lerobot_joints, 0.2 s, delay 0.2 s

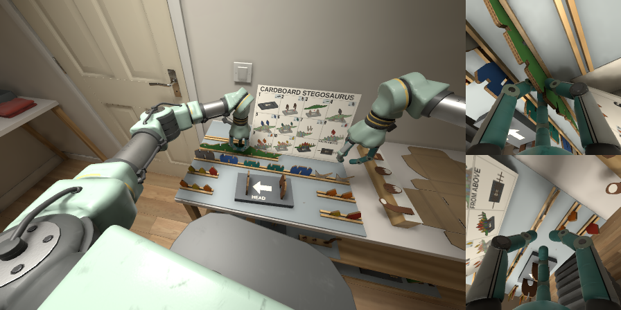R joints 101 34 -105 80 -110 99 6, 579 -225 163, 0 0 -100, -99 -14 0, 24, tips 0 -20 147, 17 10 146, -17 10 146. L joints 76 27 -79 74 -139 110 18, 591 179 57, 0 0 -100, 99 15 0, 1, tips 0 11 145, 5 -5 144, -6 -5 144. Torso joints 351. Base. Camera 101 27 583, 62 23 -75, 35 -94 0
{"right_j1.pos": 101.5, "right_j2.pos": 34.2, "right_j3.pos": -105.2, "right_j4.pos": 80.5, "right_j5.pos": -109.9, "right_j6.pos": 99.5, "right_j7.pos": 5.7, "right_grip.pos": 17, "right_thumb_x.pos": 0.0, "right_thumb_y.pos": -20.4, "right_thumb_z.pos": 146.9, "right_index_x.pos": 17.0, "right_index_y.pos": 9.6, "right_index_z.pos": 146.5, "right_middle_x.pos": -17.0, "right_middle_y.pos": 10.0, "right_middle_z.pos": 146.4, "left_j1.pos": 76.2, "left_j2.pos": 27.3, "left_j3.pos": -79.2, "left_j4.pos": 74.4, "left_j5.pos": -139.0, "left_j6.pos": 110.3, "left_j7.pos": 18.5, "left_grip.pos": 1, "left_thumb_x.pos": 0.0, "left_thumb_y.pos": 10.5, "left_thumb_z.pos": 145.3, "left_index_x.pos": 5.1, "left_index_y.pos": -5.4, "left_index_z.pos": 143.9, "left_middle_x.pos": -5.8, "left_middle_y.pos": -5.4, "left_middle_z.pos": 143.6, "t1.pos": 351.0, "forward.pos": 0.0, "left.pos": 0.0, "turn_left.pos": 0.0}

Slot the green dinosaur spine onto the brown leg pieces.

{"right_j1.pos": 101.2, "right_j2.pos": 34.2, "right_j3.pos": -105.2, "right_j4.pos": 80.6, "right_j5.pos": -110.0, "right_j6.pos": 99.2, "right_j7.pos": 5.9, "right_grip.pos": 17, "right_thumb_x.pos": 0.0, "right_thumb_y.pos": -20.5, "right_thumb_z.pos": 147.0, "right_index_x.pos": 17.1, "right_index_y.pos": 9.6, "right_index_z.pos": 146.5, "right_middle_x.pos": -17.1, "right_middle_y.pos": 10.1, "right_middle_z.pos": 146.5, "left_j1.pos": 81.2, "left_j2.pos": 27.7, "left_j3.pos": -77.9, "left_j4.pos": 82.4, "left_j5.pos": -139.6, "left_j6.pos": 119.2, "left_j7.pos": 22.2, "left_grip.pos": 15, "left_thumb_x.pos": 0.0, "left_thumb_y.pos": -13.5, "left_thumb_z.pos": 128.2, "left_index_x.pos": -16.9, "left_index_y.pos": 13.6, "left_index_z.pos": 122.9, "left_middle_x.pos": 16.3, "left_middle_y.pos": 12.6, "left_middle_z.pos": 123.6, "t1.pos": 353.5, "forward.pos": 0.0, "left.pos": 0.0, "turn_left.pos": 0.0}
